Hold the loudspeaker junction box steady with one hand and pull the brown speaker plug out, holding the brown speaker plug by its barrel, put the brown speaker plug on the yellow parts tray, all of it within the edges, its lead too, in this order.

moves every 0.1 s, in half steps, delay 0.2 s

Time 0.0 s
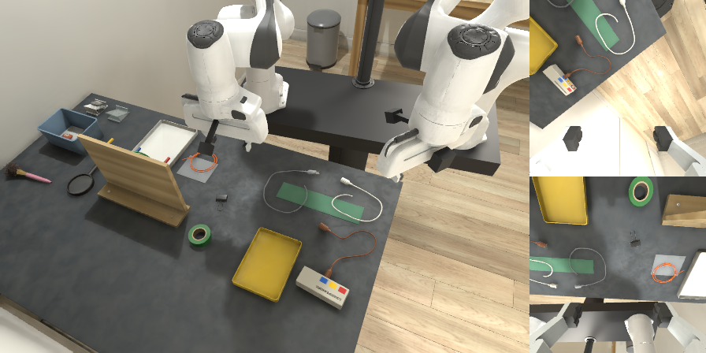C551 R467655402500600499407501537080e480566516 L567645367497600501590502545080e640566459

hold
R506502492499500498500 L495504497498504501500
R516506478500502494500 L486510494497508503500
R529514459501506489500 L473518488495514506500
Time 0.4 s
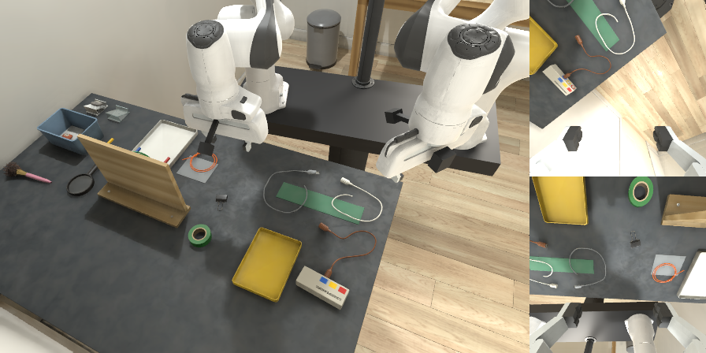C551 R467655402501600499407501537080e480566515 L566646367497600500590502544080e640566459

R540518441502508487500 L465526482494520508500
R552522425501510483500 L454534479490526509500
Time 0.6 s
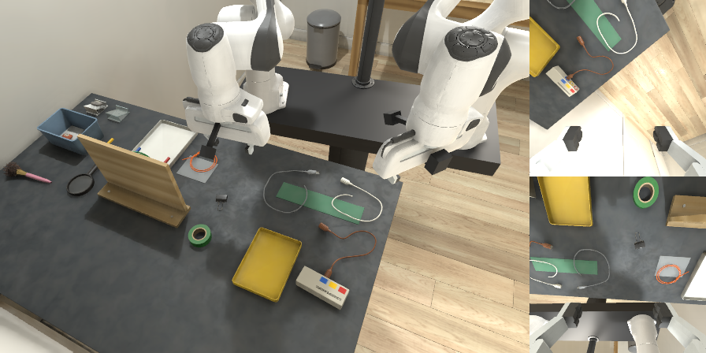C551 R470657398505600499408505539080e480567511 L564647366495600499592505539080e639567457

R560526412502512479473 L446542475488530510485
R565528406501512477500 L439550473485534511500
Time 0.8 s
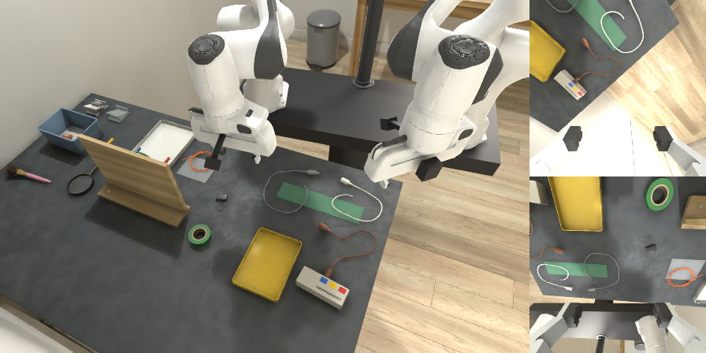C551 R474658392509600500409508541080e479568507 L560650364492600497594508532080e638567456

R566530404501512477468 L438560471483538512482
R569530405503512476500 L443566474481538512500
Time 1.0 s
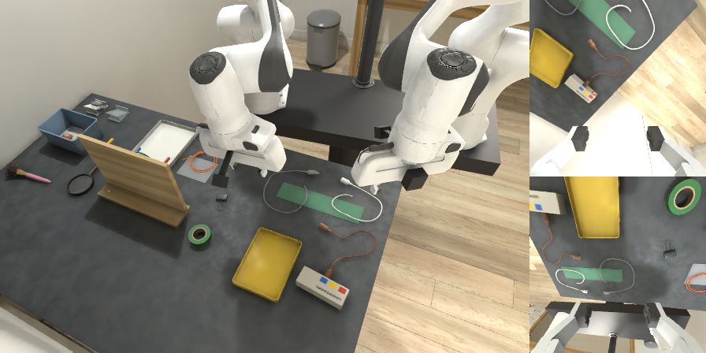C551 R481661382517599500412515546053e478571498 L554655361488599494597513520065e635568452

R567530406503514476468 L447570473478538511487
R567532406503514476500 L450574476478538509500
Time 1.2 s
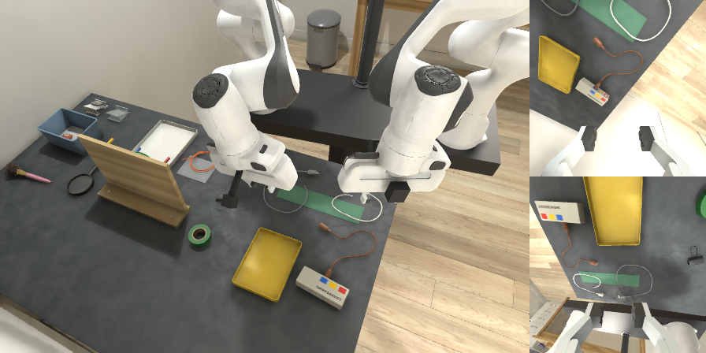C551 R490665369528596501417524551026e478580484 L546663358482598489598519501047e630572446

R565532406503512476500 L451576478478538509500
R563540409504512473500 L455574478478536509500
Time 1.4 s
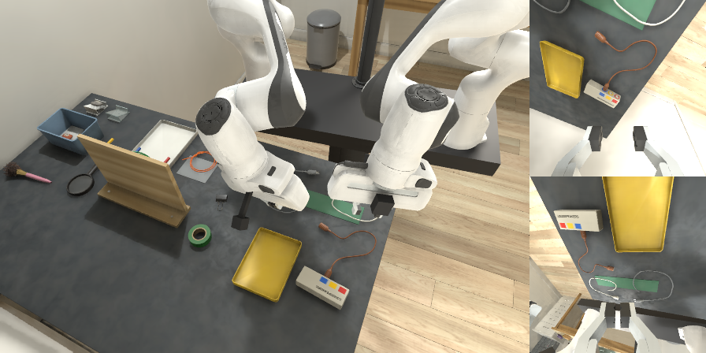C551 R498668359536593501422529556000e477588475 L541671355477596484597521485034e626575441

R561550414504512474500 L462572480477532507500
R549562430505510477500 L468562485479528507500
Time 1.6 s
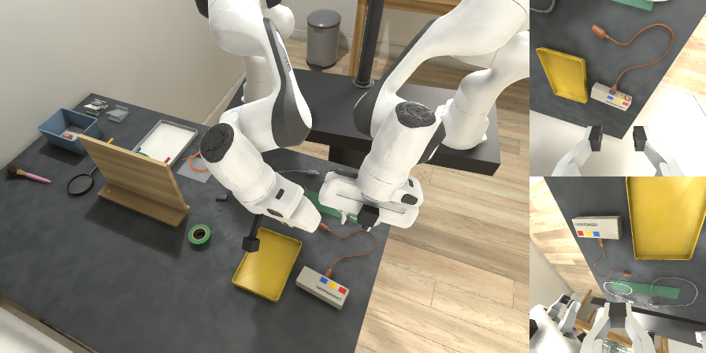C551 R505672349544590501428535560000e477598466 L536679352471594481593522470034e623579435

R534570449504510480500 L473554488483522505500
R521562466503508482500 L481540491487516504500
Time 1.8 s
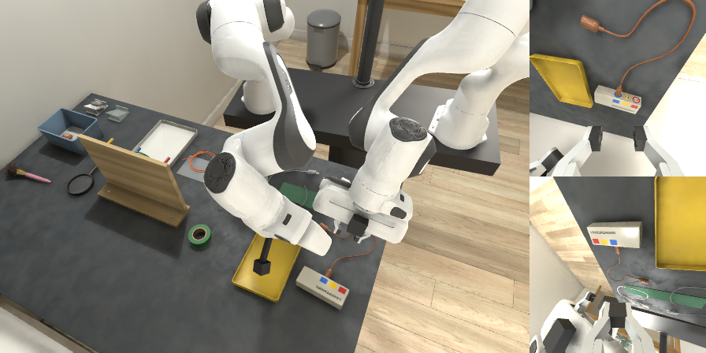C551 R511679341551586502433539563000e478611458 L532686351467592477588521458034e620583431

R512544479500506487500 L486530494490512503500
R507524487500504494500 L494516495494508502500
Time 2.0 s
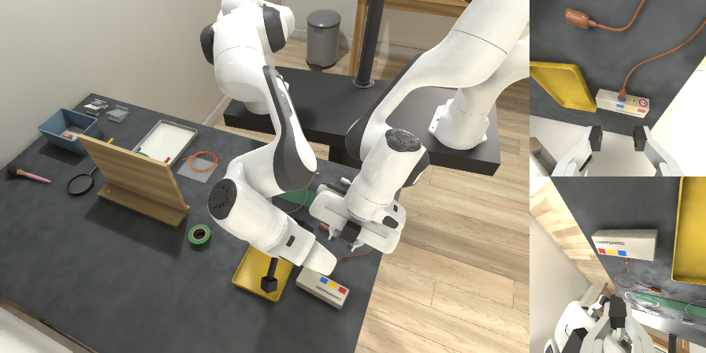C551 R513684338556583501437541566000e478616456 L530690350465590475586520452034e619585429

R503508495
L500500500
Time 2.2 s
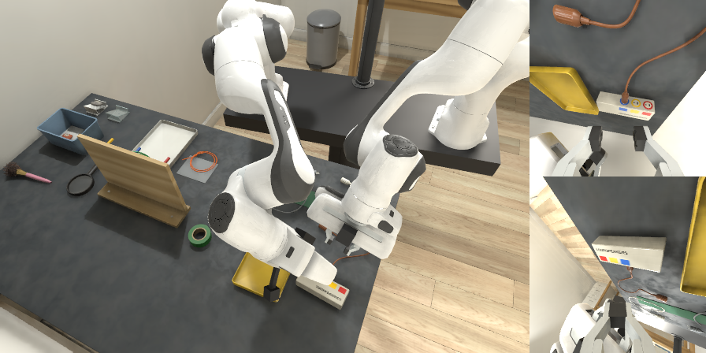C551 R514689336559581501440543567000e478623453 L529693349463589474583519448034e617588426

hold
hold
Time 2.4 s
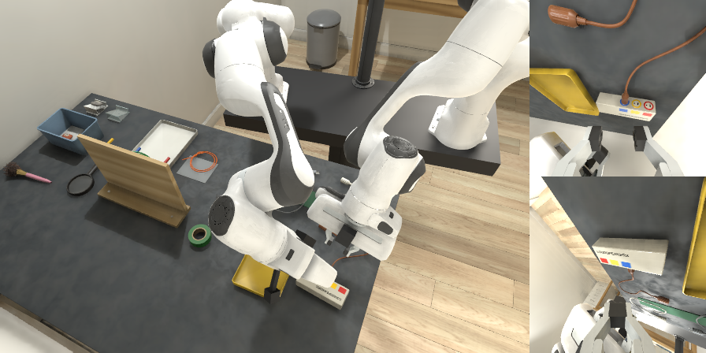C551 R514689336559581501440544567000e478624453 L529693349463589474583519447034e617588426

L500500500
R502504499 L499502498
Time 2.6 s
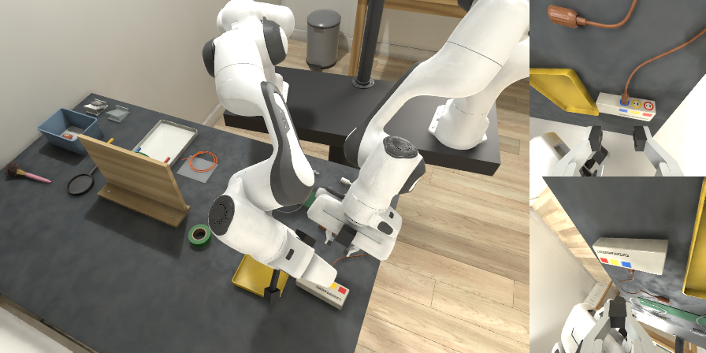C551 R514689336559581501440544567000e478623453 L529693349463589474583519447034e617588426

R508516493502502499500 L496510493
R515530489501506497500 L491520486
R520546483503508497500 L487534479
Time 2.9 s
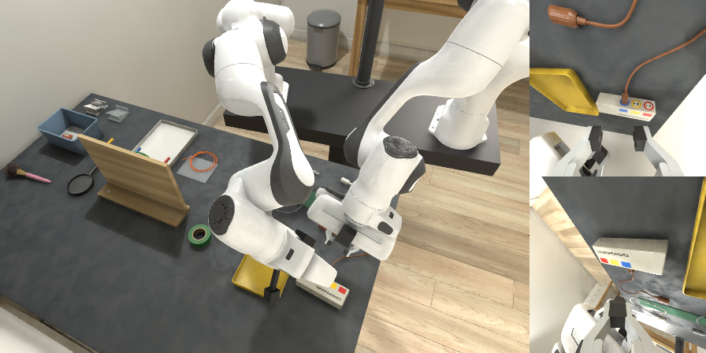C551 R514689336559581500440544567000e478624453 L529693349463589474583519447034e617588426

R522550483503508497500 L484538476498500501500
R517550486 L484540476
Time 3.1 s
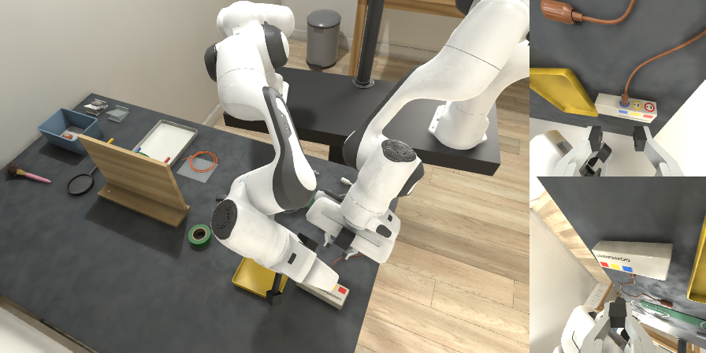C551 R516692335560580500442543569000e479627453 L528695348463589474583519447034e616590425

R506538494 L486536481
R501528497 L489530485
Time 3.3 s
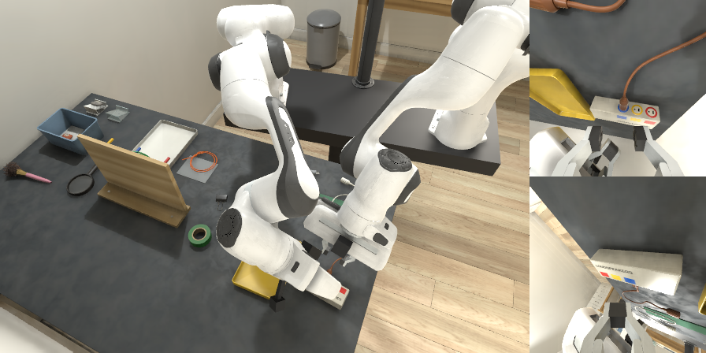C551 R519699333561579500445543571000e481637451 L526701344463589474583519447034e613596421

R503524501500502500500 L493528490
R501520502 L496524493
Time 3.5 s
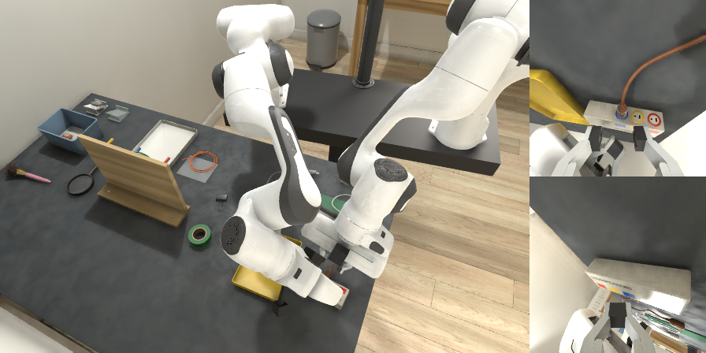C551 R519702332561579499445543571000e482639451 L525703342463589473583519447034e612598420

R501520504 L496524495
R501522504 L498524492
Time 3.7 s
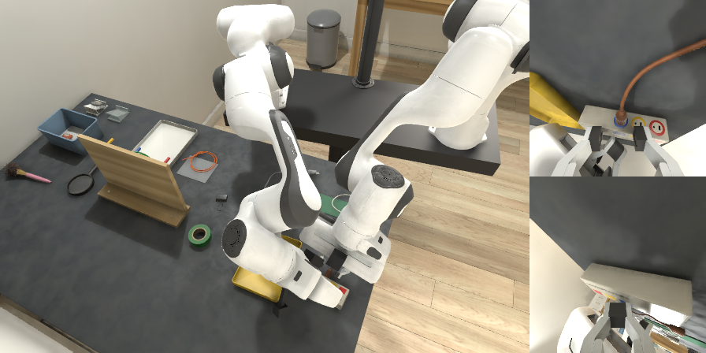C551 R519704332561579499445543572000e482640451 L524707341463589474583519447034e611601418

L498520494
L497510497
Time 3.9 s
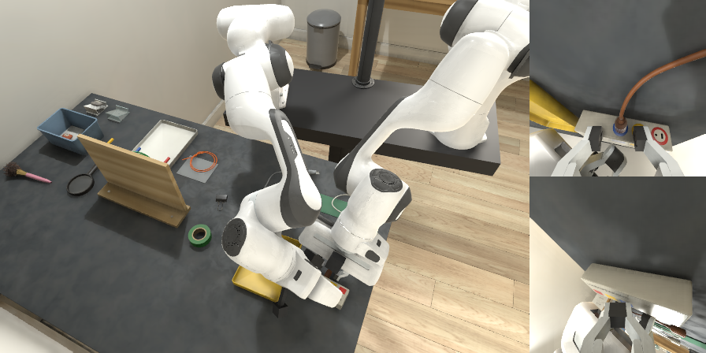C551 R519704332561579498445544572000e482639451 L523710341463589473583519447034e610604417

hold
hold
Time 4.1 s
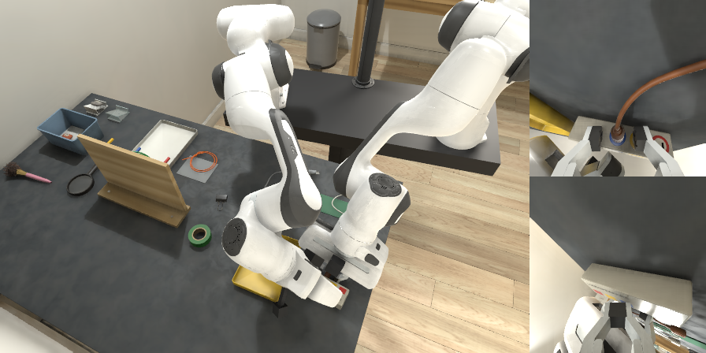C551 R519704332561579498445544572000e482639451 L523711340463589473583519447034e609605417

L500502500
hold
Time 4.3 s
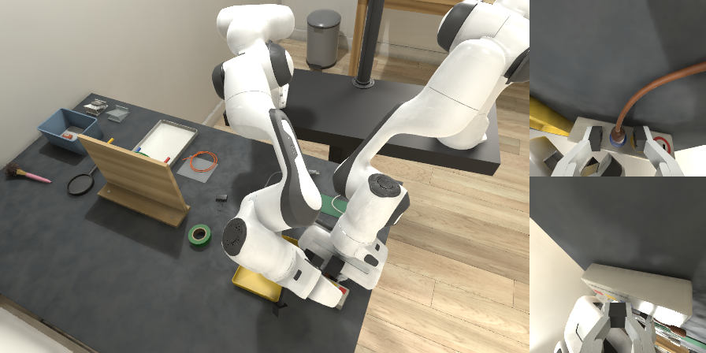C551 R519704332561579498445544572000e482639451 L523711340463589473583519447034e609605417

L500502500500500500494
R499526504
R499534504 L498502501
R500536506
L498502501500500500472
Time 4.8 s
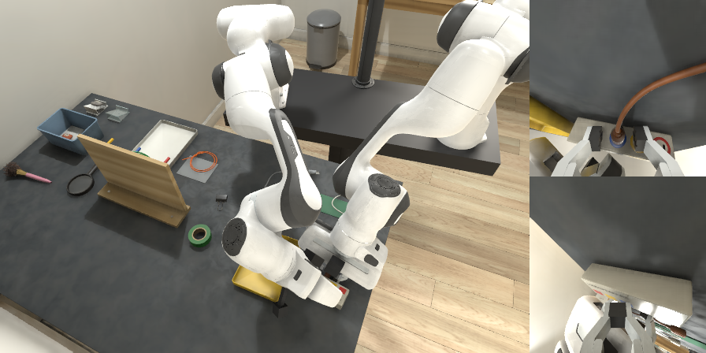C551 R519704332561579498446544572000e481639451 L523711340463589473583519447034e609605417

hold
hold
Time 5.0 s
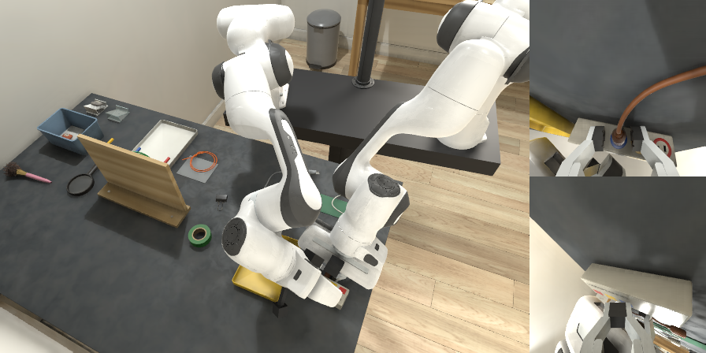C551 R519704332561579498446544572000e481638451 L523712340463589473583519447028e609605417

hold
L499500503
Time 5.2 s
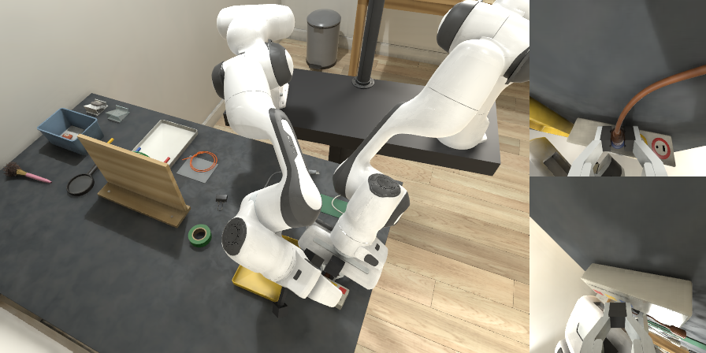C551 R519704332561579498446544572000e481638451 L523712340463589473583519447013e609605417

L501500504
L502500508
L503500510
L506500511
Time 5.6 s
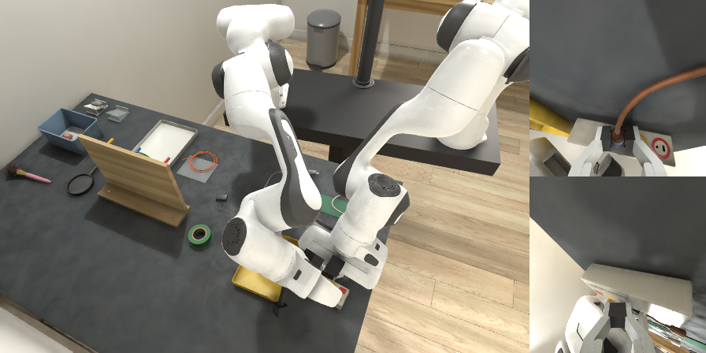C551 R519704332561579498446544572000e481638451 L523712340463589473583519447013e609605417

L506500513
L507500515
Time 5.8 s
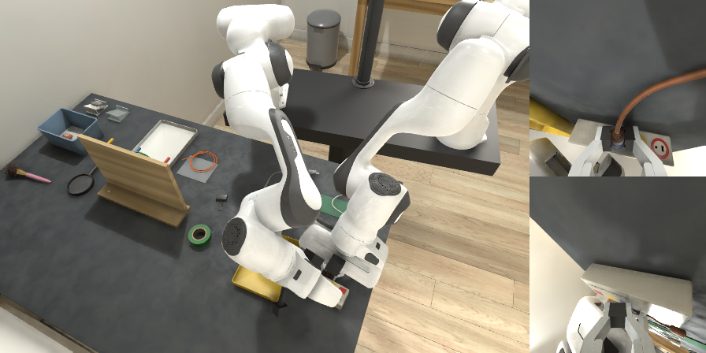C551 R519704332561579498446544572000e481638451 L524712342463589473583518447013e609604417

L507502515
L510502512
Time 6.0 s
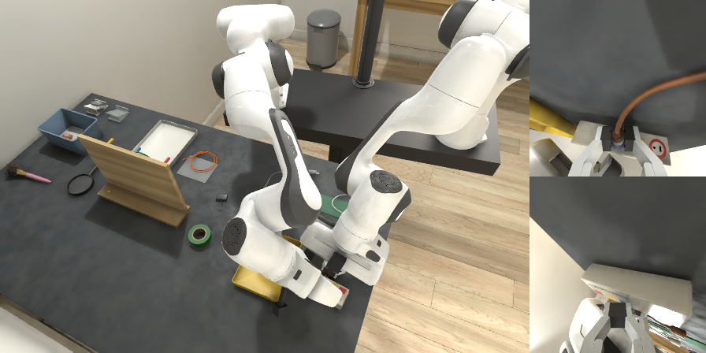C551 R519704332561579498446544572000e481638451 L524712343463589473583519447013e609603417

L507500510
hold
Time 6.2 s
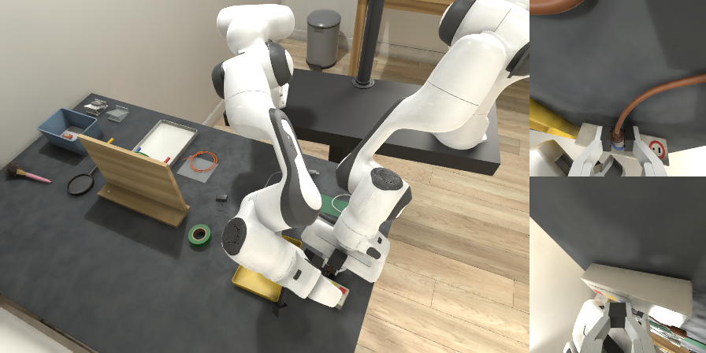C551 R519704332561579498446544572000e481638451 L525712345463589473583518447013e610602418

L501502502
hold
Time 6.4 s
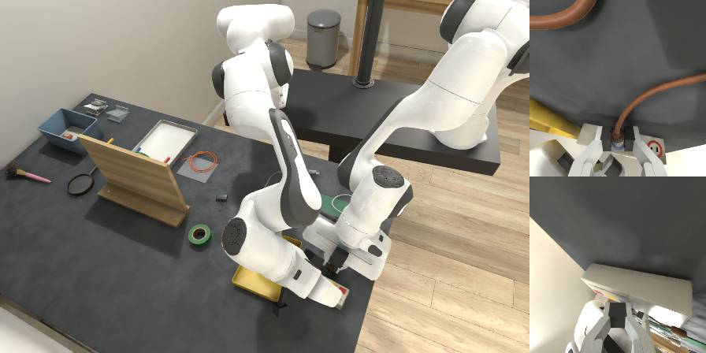C551 R519704332561579498446544572000e481638451 L526711346463589473583519447013e610601419

hold
hold
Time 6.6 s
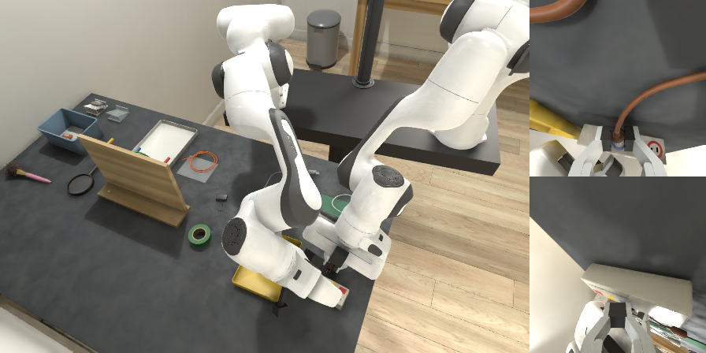C551 R519704332561579498446544572000e481638451 L526712346463589473583519447013e610601419

hold
L499502498
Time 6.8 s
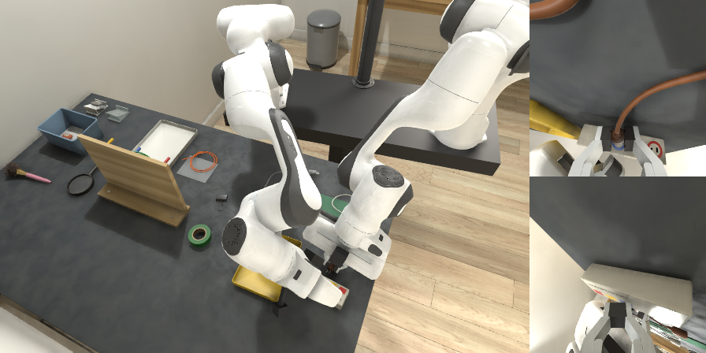C551 R519704332561579498446544572000e481638451 L526712346463589473583519447013e610601419

hold
L499502498
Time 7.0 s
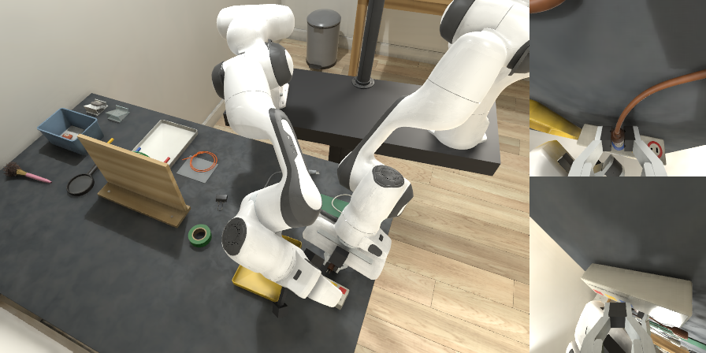C551 R519704332561579498446544572000e481638451 L526712346463589473583519447013e610601419

hold
hold
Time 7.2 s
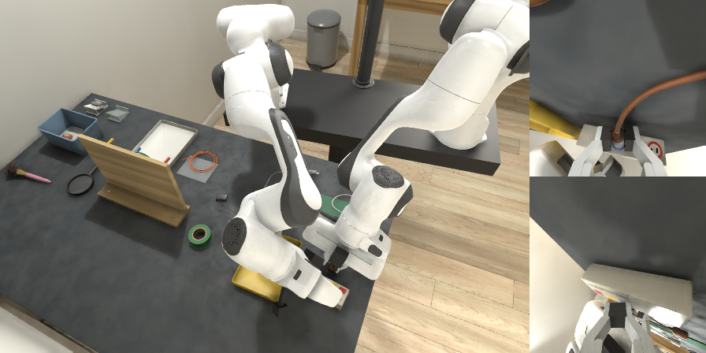C551 R519704332561579498446544572000e481638451 L526712346463589473583519447013e610601419

hold
hold
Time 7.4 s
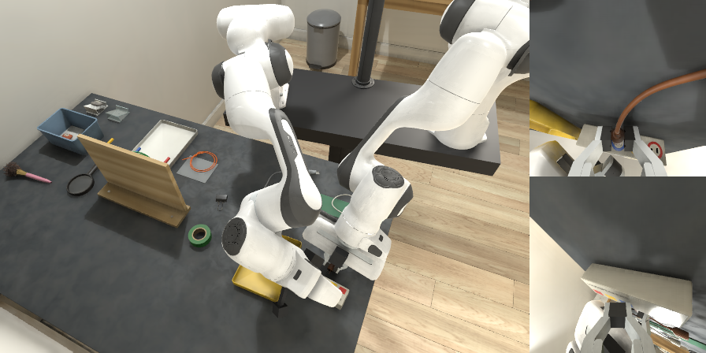C551 R519704332561579498446544572000e481638451 L526712346463589473583519447013e610601419

hold
hold
hold
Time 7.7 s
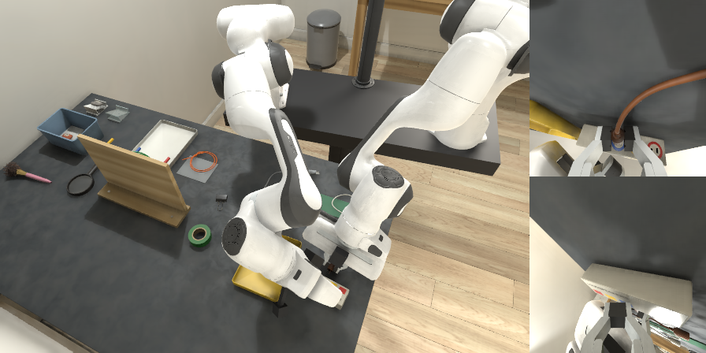C551 R519704332561579498446544572000e481638451 L526712346463589473583519447013e610601419

hold
hold
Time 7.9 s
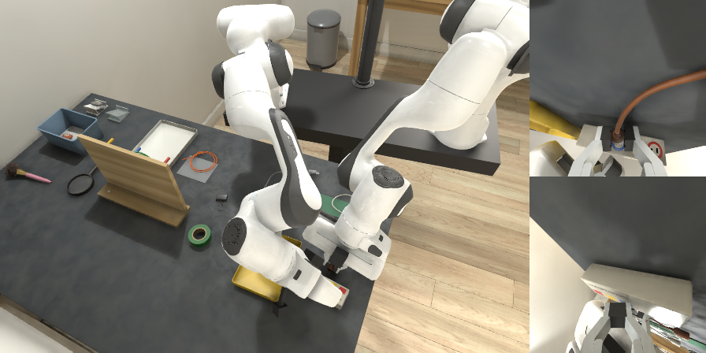C551 R519704332561579498446544572000e481638451 L526712346463589473583519447013e610601419

hold
hold
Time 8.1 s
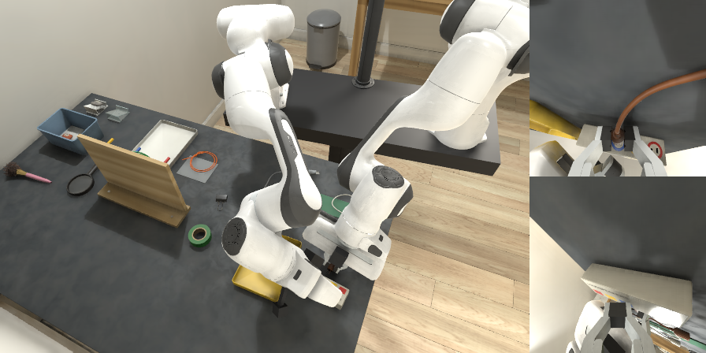C551 R519704332561579498446544572000e481638451 L526712346463589473583519447013e610601419

hold
hold
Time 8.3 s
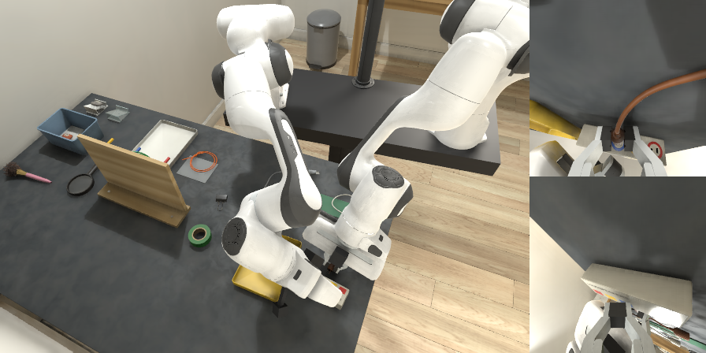C551 R519704332561579498446544572000e481638451 L526712346463589473583519447013e610601419

hold
hold
hold
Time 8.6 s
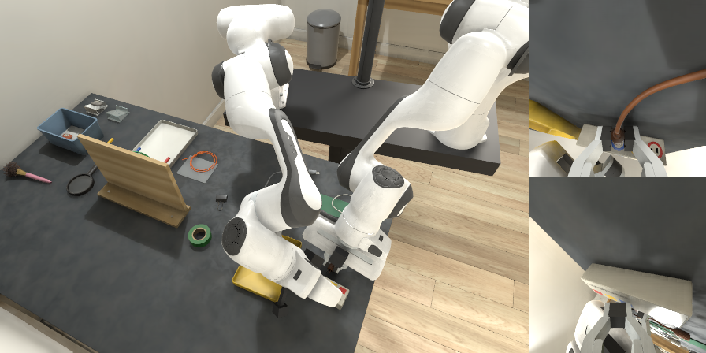C551 R519704332561579498446544572000e481638451 L526712346463589473583519447013e610601419

hold
hold
